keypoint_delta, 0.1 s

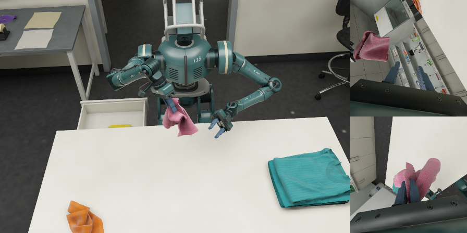R -50 1018 1047, 39 88 -27, -54 46 70, 9. L 142 1267 1137, -52 -10 -85, 54 73 -42, 45. Base. Camera 2281, -3 71 70, 100 4 0

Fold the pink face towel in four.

R500497497498502501503498495 L501501495491483502487495515 B500500500
